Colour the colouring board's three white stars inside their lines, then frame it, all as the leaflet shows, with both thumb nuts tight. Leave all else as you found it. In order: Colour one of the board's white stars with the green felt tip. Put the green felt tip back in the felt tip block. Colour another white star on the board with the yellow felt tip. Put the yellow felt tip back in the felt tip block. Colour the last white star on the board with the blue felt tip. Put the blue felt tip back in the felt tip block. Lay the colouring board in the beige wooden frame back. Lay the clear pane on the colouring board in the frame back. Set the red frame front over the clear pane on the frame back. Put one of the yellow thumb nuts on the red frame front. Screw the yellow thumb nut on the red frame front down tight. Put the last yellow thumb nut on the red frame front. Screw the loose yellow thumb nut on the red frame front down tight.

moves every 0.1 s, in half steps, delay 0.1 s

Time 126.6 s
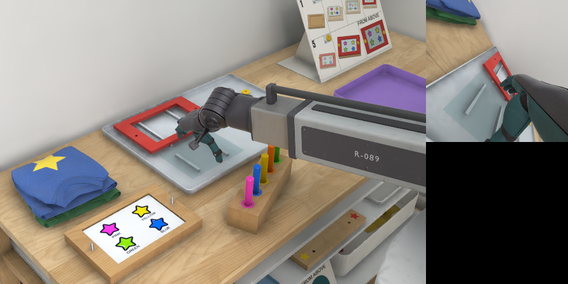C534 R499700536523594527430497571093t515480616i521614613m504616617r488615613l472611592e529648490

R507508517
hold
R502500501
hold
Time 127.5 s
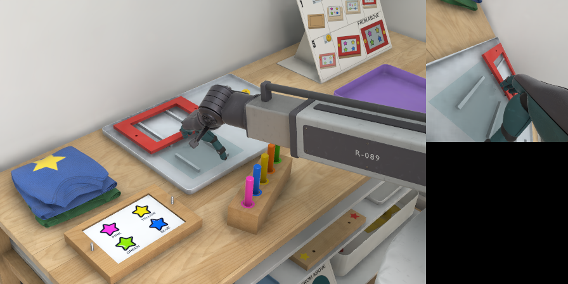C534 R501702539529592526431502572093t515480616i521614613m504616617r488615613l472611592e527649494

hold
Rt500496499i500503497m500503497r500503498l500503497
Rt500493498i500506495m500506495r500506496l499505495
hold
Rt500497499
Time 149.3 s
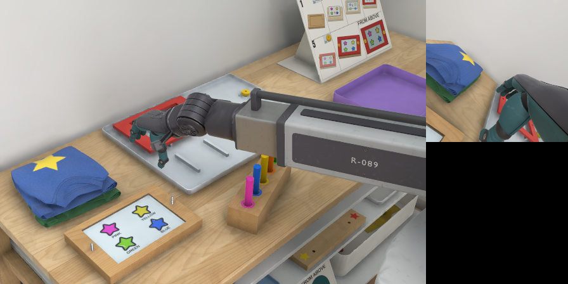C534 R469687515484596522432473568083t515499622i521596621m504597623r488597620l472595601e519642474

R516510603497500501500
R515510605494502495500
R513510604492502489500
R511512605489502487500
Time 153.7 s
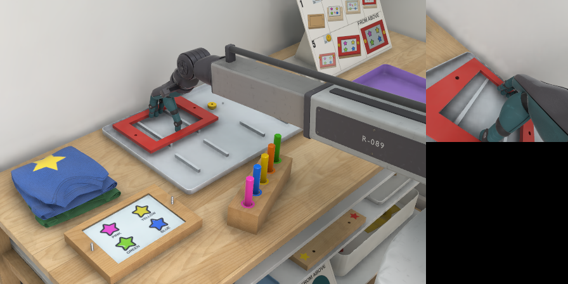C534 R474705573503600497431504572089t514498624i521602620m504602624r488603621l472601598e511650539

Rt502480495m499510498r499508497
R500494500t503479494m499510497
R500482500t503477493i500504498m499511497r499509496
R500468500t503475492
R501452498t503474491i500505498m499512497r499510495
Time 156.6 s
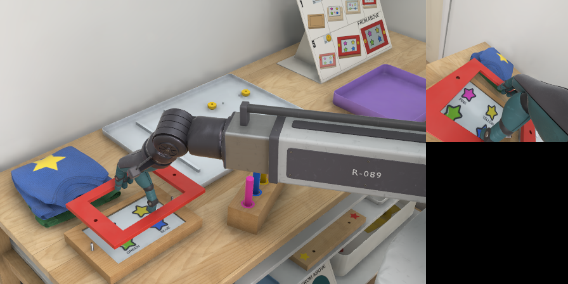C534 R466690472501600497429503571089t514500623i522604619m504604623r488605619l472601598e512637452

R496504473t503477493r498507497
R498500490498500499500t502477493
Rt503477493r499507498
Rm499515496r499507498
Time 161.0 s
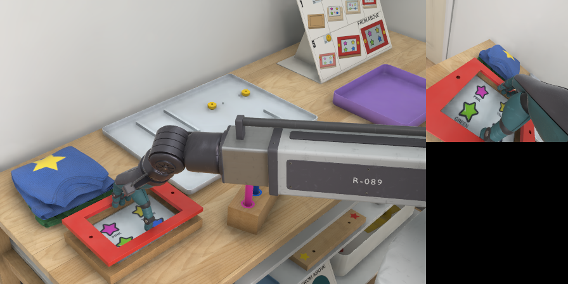C534 R465696467501600494431505572089t514501624i522604619m504605623r487605620l472601598e510641447

R499502502
R501502503m498518494
R501504503r500508497
hold
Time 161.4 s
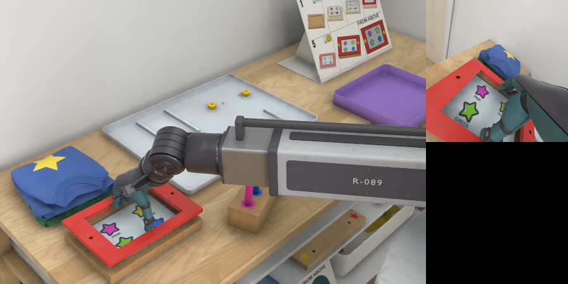C534 R465696467501600494431505572089t514501624i522604619m504605623r487605620l472601598e510642447

R500504500
R502504501
R501504503
R501504503r500508496
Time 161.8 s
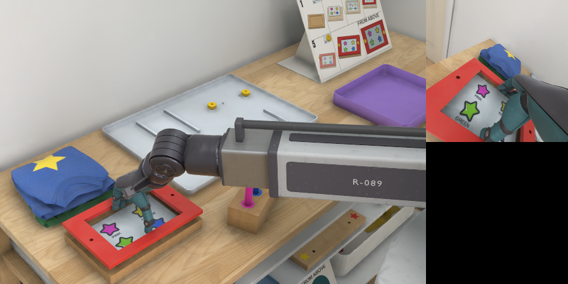C534 R465697467501600494431505572089t514501624i522604619m504605623r487605620l472601598e510643447

R499504502
hold
Rr500509496
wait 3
R501506503r500509495
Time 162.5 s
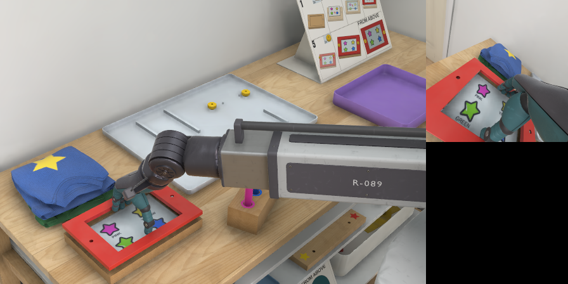C534 R465698467501600494431505572089t514501624i522604619m504605623r488606620l472601598e510643447

R501512503
R501512503r500508495
R501510503r500506497
R501506503r500507497
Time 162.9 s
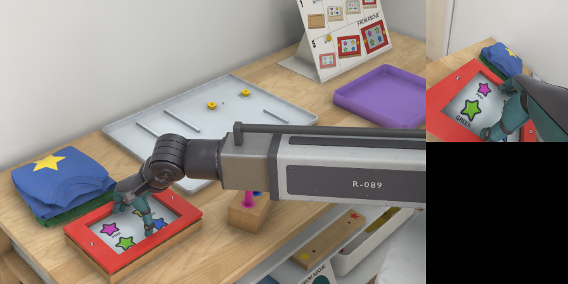C534 R465700467501600494431505572089t514501624i522604619m504605623r488606618l472601598e510645447

Rm497518493
Rr500507498
Rr500506498
hold
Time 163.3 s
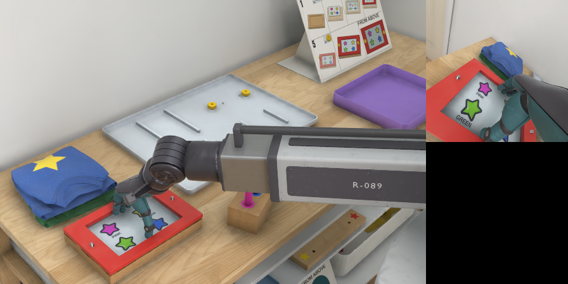C534 R465701467501600494431505572088t514501624i522604619m504605623r488606618l472601598e510646447

Rt502479494m497515495r500505499
Rt501492498i499497501m499500500r500495501l500498502
Rt501495498i499496501m500495500r500493501l500497502
Rt501497498i500496501m500494500
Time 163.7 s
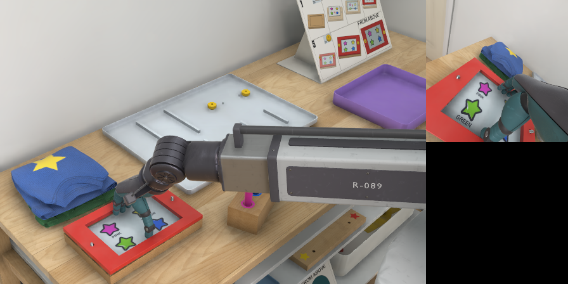C534 R465701467501600494431505572088t514501623i522603619m504605622r487605619l472601599e510646447

Ri500497501m500494500r500495500l500498501
R500500500i500500501l500498501
Rr500499500l500498501
Ri500497501
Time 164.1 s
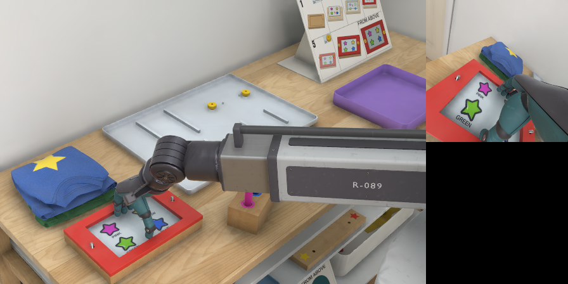C534 R465701467501600494431505572085t515499622i521599621m504599622r488597620l472598601e510646447

Rt501514501i500494502m500494501
Rt501526500i500488503m500491501
Rt500497500i501500500m500499500
Ri500504499
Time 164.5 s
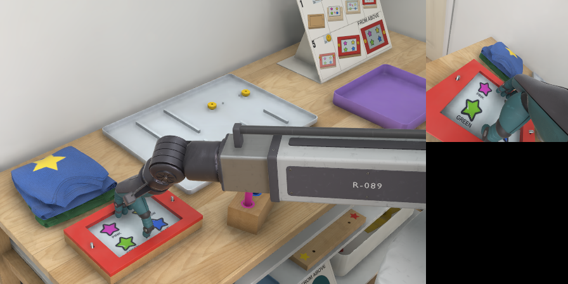C534 R465701467501600494431505572068t516511623i521593622m504595623r488597620l472596601e510646447

Rm501504500
hold
Rm501503500
R501498503m500502500
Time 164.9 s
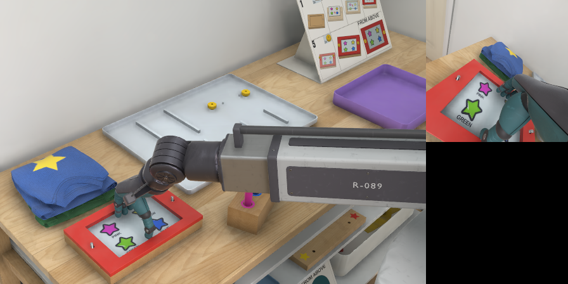C534 R465701467501600494431505572082t515499622i521596621m504596623r488597620l472596601e510646447

R501482503m500502500
R501464503m499500500
R499452502m500499500
R499450502m500499500
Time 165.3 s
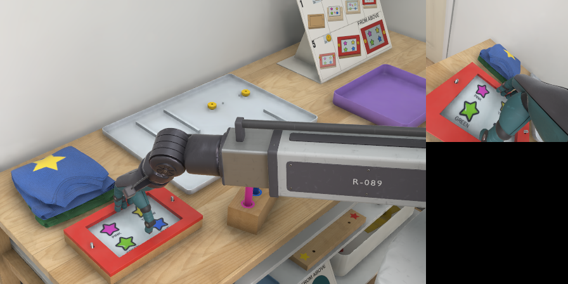C534 R465696467501600494431505572084t515499622i521596621m504598623r488597620l472596601e510642447

R499456502
R501470503
R501484503
hold
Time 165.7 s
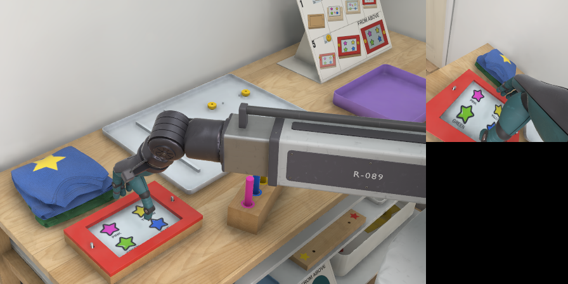C534 R465688467501600494431505572083t515499622i521596621m504597623r488597620l472596601e510635447

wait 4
Rt500499500i500501500r500498500
Rt500496500i501504499m501502500r500482500l501492503
Rt500493500i502506498m501506500r500458491l503469504
Rt500493500i502506498m502507500r503443469l507448490
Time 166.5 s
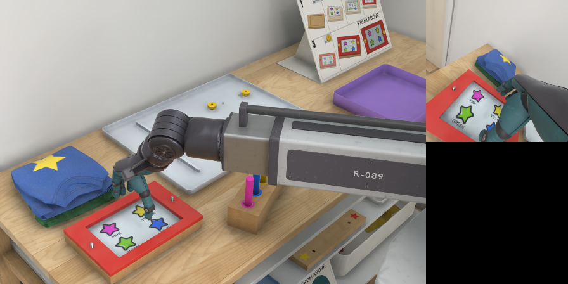C534 R465687467501600494431505572087t515496622i522599621m505598623r487586620l472591603e511634447

Rt500495500m501506500r504455460l508449471
Rm501503500l506470470
Rl504489481
Rr500499496
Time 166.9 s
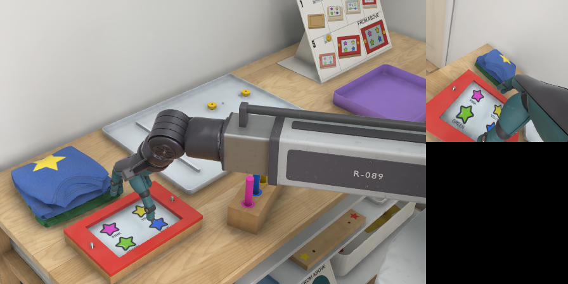C534 R465687467501600494431505572093t515490622i523604619m506605623r491532581l480535578e511634447

R502500505499500502500t500502500i501498501m500498500r500499498l502498494
R505498521502500505500t500506500i501495502m500495500
R510494541504500509500t500509500i500492502m500491500
R514492559507500513500t500510500i500491503m500490500
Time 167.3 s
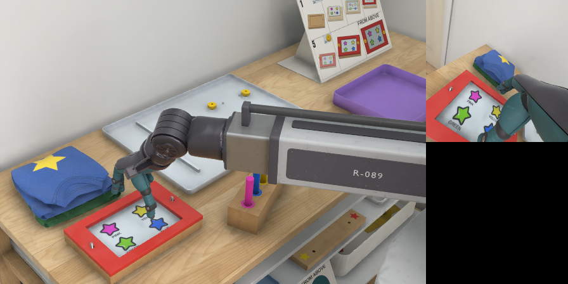C534 R466687469499600495431503572092t515494622i524600620m506602623r491531578l481532571e512635448

R518492573507500517500t500510500i500491502m500489500
R524492587509502521500t500511500i500493502m500489500
R527490595511502522500t500511500i500492501m500489500
R529490599514502521500t500509500i500491500m500489500
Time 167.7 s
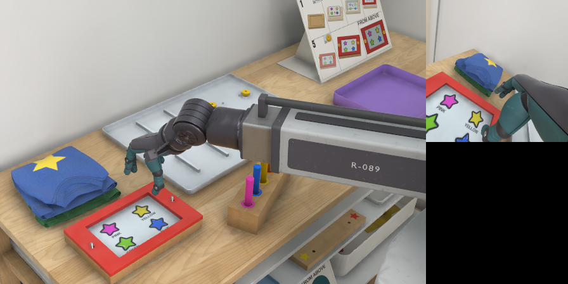C534 R470685486485599501432489572067t515507622i524589623m506588623r491531578l481532571e520636458

R531492600515502519500t500506500i500489500m500489500
R535494602515502519500t500505500i500490500m500495500
R536496600516504517500t500505500i500496500m500495500
R537496598517504516500t500506500i500496500
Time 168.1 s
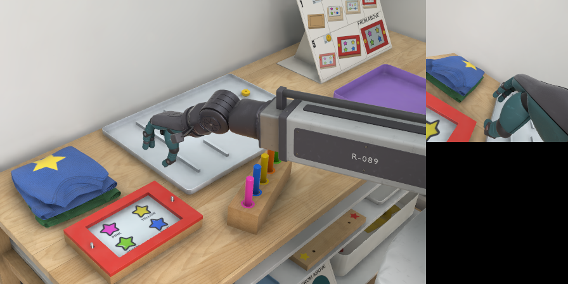C534 R476683508471595511435472571046t515516622i524577623m506577623r491531578l481532571e531640472

R538498596516504513500t500501499i500496500m500495499r500500499
R539500597514504512500t501514496i499489498m500490497r500499497l502500497
R540498596513504509500t499498500i500499500m500501500r500501500l501500500
R541500594513504505500t499499501i500503500r500500501
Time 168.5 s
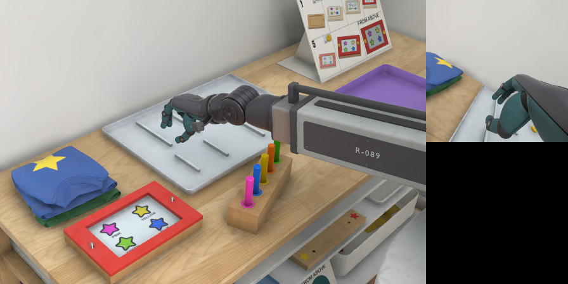C534 R484682529463590522440459569029t516525620i523569622m506569621r491531577l482532569e539644485

R543502595514504503500
R545504596512504502500
R544504593510504498500
R546504594507504495500
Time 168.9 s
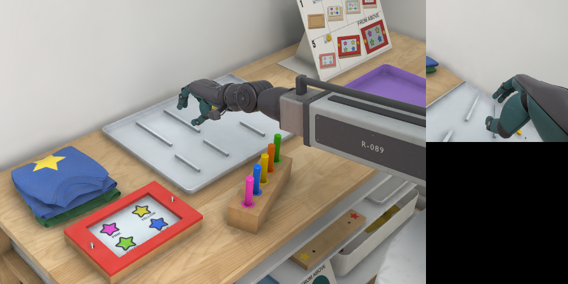C534 R493682550462587531443451566039t515521622i524574623m506574623r491531578l482532570e546648499

R546504594506504492500
R547506592505504491500
R547508590501504489500
R548510593498504487500
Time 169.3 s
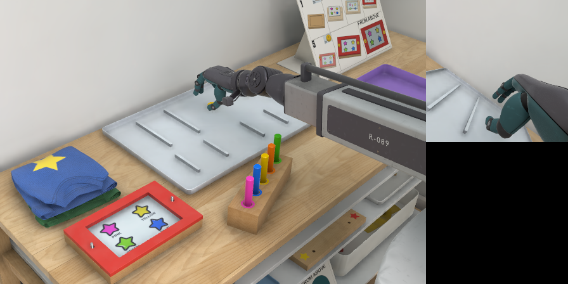C534 R503684571468588535442452566039t515521622i524574623m506574623r491531578l482532570e551649515

R549512591494504486500
R550514590490504484500
R551514592489504483500
R551516592484504483500
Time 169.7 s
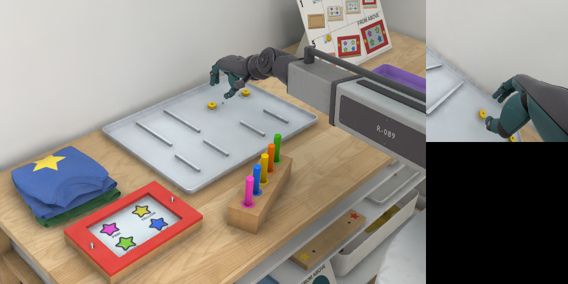C534 R514687590478593531439463570039t515521622i524574623m506574623r491531578l482532570e556647534

R550520590480504483500
R548522589477502483500
R547520583477502483500
R541520573476502485500
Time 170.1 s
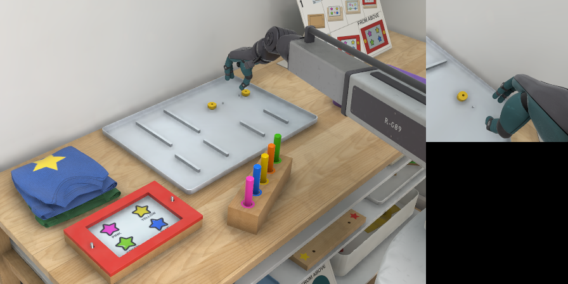C534 R525691610491598516437482575039t515521622i524574623m506574623r491531578l482532570e559645558

R532520560479502489500
R526516545484502492500
R517510532488500493500
R508504515
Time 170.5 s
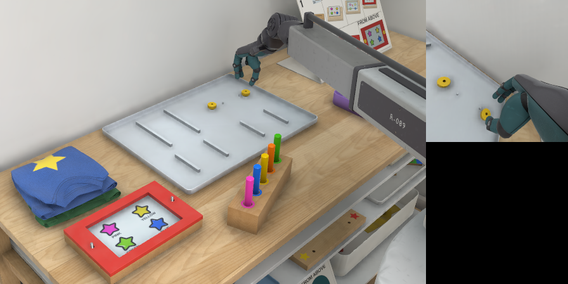C534 R532696621499600501437498578039t515521622i524574623m506574623r491531578l482532570e562643577

hold
hold
hold
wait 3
R498502499
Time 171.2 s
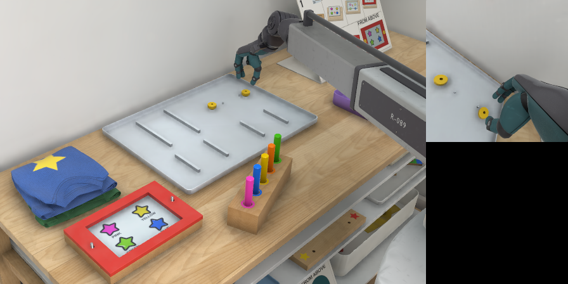C534 R533696622500600500437500577039t515521622i524574623m506574623r491531578l482532570e562643580

hold
hold
R500502500
R499516497
R499532497501500498500
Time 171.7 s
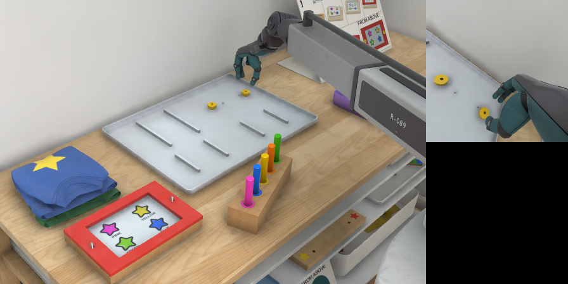C534 R532696622500600500437500577039t515521622i524574623m506574623r491531578l482532570e562644580

R498540499
R498538499
R498532499
R498526499
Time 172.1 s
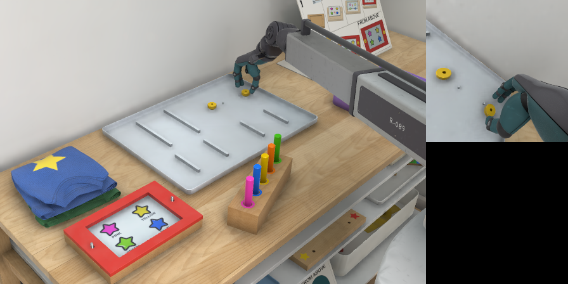C534 R532704621500600500437500577039t515521622i524574623m506574623r491531578l482532570e561650579

R500514500
hold
hold
Rt500502500m500498500
Rt500506500i500496500m500495500
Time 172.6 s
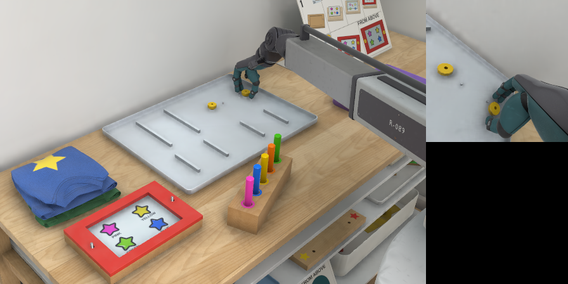C534 R532707621500600500437500577039t515521622i524574623m506574623r491531578l482532570e561653579

hold
Rm500495500
Rt500505500i500497500m500495500
Rt500505500i500497500m500495500
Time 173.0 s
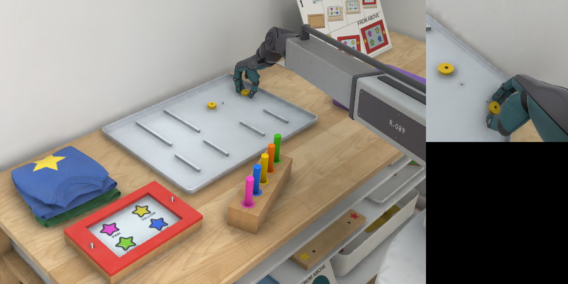C534 R532707621500600500437500577030t515525622i524570623m506569623r491531578l482532570e561653579

Rt500505500i500497500m500495500
Rt500505500i500497500m500495500
Rt500501500i500497501m500500499
Ri500497500m500500499
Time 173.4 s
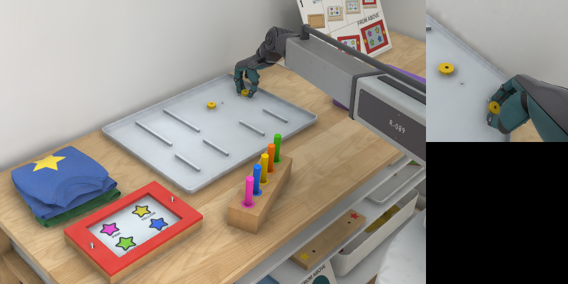C534 R532707621500600500437500577023t515527623i524566623m506564624r491531578l482532570e561653579

Ri500495499
Ri500494499
Rt500506499i500498500m500499500r500500499
Rt501511497i499497500m500496499r500499497l501500498
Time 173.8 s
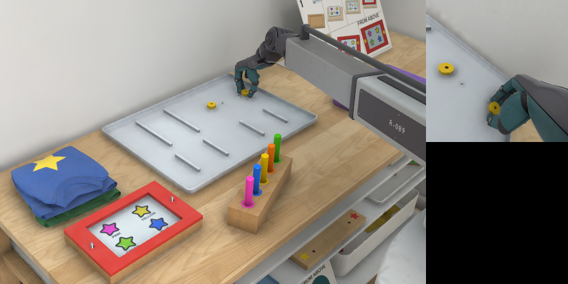C534 R532707621500600500437500577023t515527623i524563623m506565623r491531578l482532570e561653579

Rt501516495i499495499m500494498r500499496l502499496
Rt502514496i499494499r500499496
Ri499493498m500494498r500499496l502499496
Rr500499496l502499496
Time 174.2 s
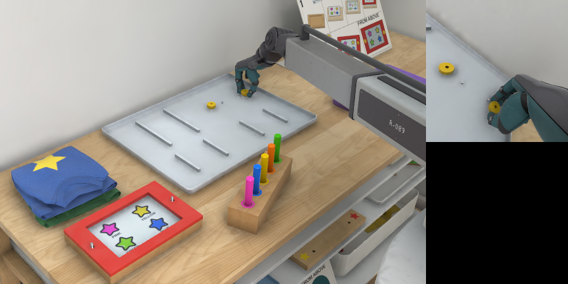C534 R532707621500600500437500577020t515529622i524564623m506565623r492530575l483531567e561653579

Ri499492498r500499496l501499496
Rm500493498r500499496l501499496
Rr500499496
R500500500r500499496l501500498
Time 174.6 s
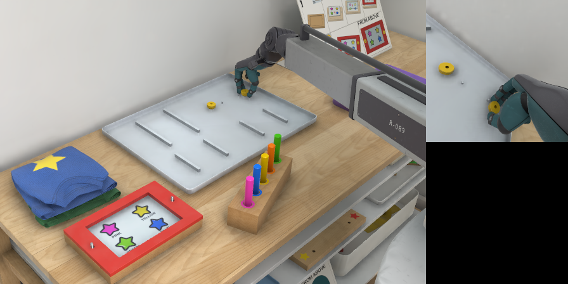C534 R532707621500600500437500577020t515529622i524564623m507564623r492529570l484530561e561653579

R500492500i498493499r500499496e501492498
R500478500e501478498
R500462500r500500496l500501499e500462500
R500450500e500452500
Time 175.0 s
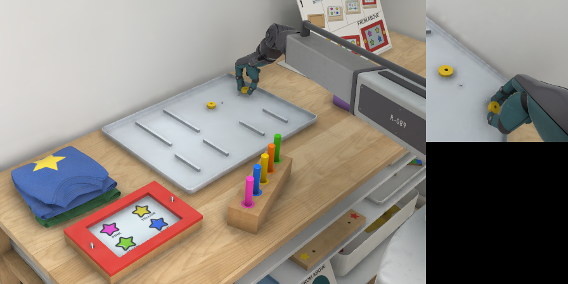C534 R532704621500600500437500577020t515529622i524563623m507564623r492528568l484529559e561650579

R500450500e500452500
R500460500l500501499e498460499
R499462502e499460502
R499458502e499456502
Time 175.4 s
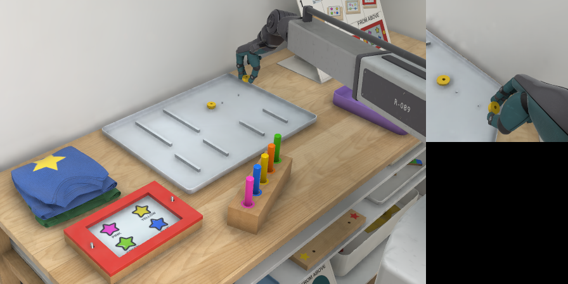C534 R532693621500600500437500577020t515529622i524563623m507564623r492528565l483531557e561641579

R500456500r500501498e500456500
R500460500e500460500
R500470500e498468499
hold
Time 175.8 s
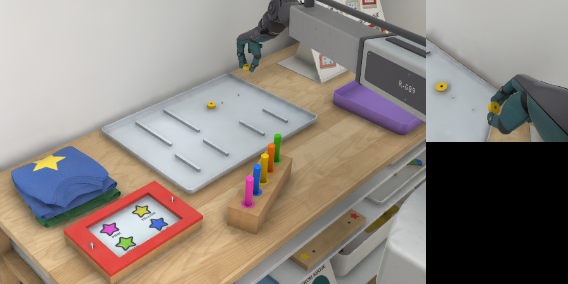C534 R532684621500600500437500577020t515529622i524563623m507564623r492529564l483531556e561631579

hold
hold
hold
hold
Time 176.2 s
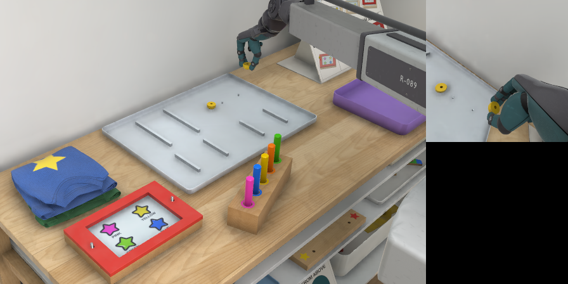C534 R532684621500600500437500577020t515529622i524563623m507564623r492529564l483531556e561630579

R494498486504496502500
R488500471507490504500
R484500458512482504500
R481502450513478505500
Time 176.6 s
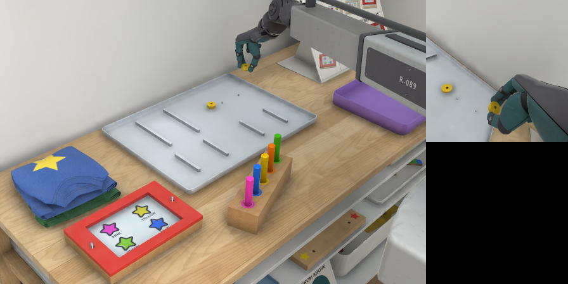C534 R531684617499600504433496574020t515529622i524563623m507564623r492529564l483531556e561630576

R481502442515474506500
R478504439515468506500
R477502441516466504500
R478502443514466503500
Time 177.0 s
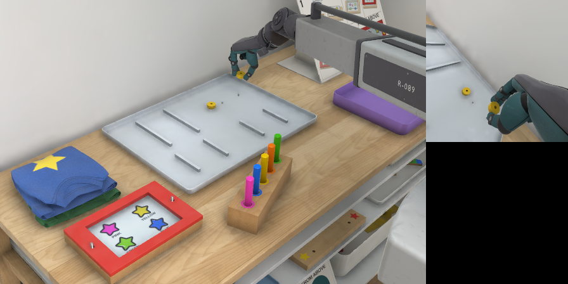C534 R526684605493599515419486557020t515529622i524563623m507564623r492529564l483531556e563633564

R480502444512466502500
R480502447511464501500
R482502448511464501500
R481502450512464499500
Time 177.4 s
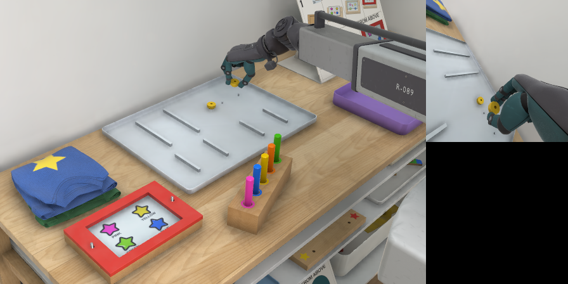C534 R522684593488597522407481532020t515529622i524563623m507564623r492529564l483531556e564635555

R481500450510464498500
R483500450510464498500
R482502452511466497500
R482502452509466496500
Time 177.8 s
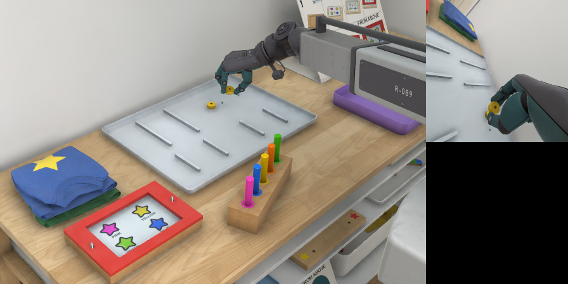C534 R518685582482595527402480505020t515529622i524563623m507564623r492529564l483531556e564636549

R484502453507464495500
R483502455507464495500t503513496m499493497
R483502455507464495500
R484502453507464495500
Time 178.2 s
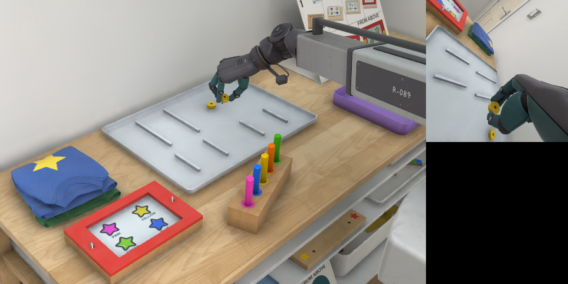C534 R514685571479593529404485478020t516529622i524563623m506564623r492529564l483531556e561636546

R484502453507464495500
R483500455508464493500
R483500455506466492500
R483502455506466492500
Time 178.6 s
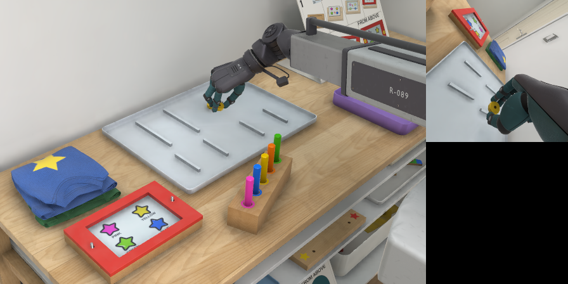C534 R510685561475593528413492451020t516529622i524563623m506563622r492529564l483531556e557634543

R483502455506464492500
R481500454506464492500
R483500455505464491500
R483502455505466491500
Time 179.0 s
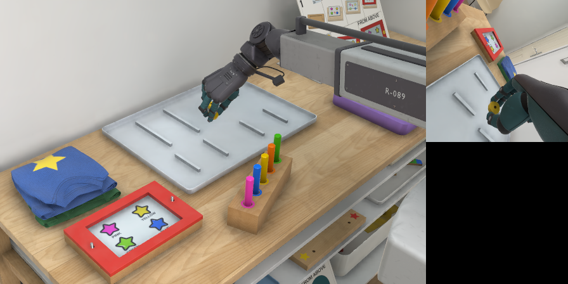C534 R507685550474593527429500430020t516529622i524563623m506563622r492529564l483531556e550633539

R483502455505466491500t501513496m500495498
R482502452503464490500
R482502452503464490500
R479502453503464490500
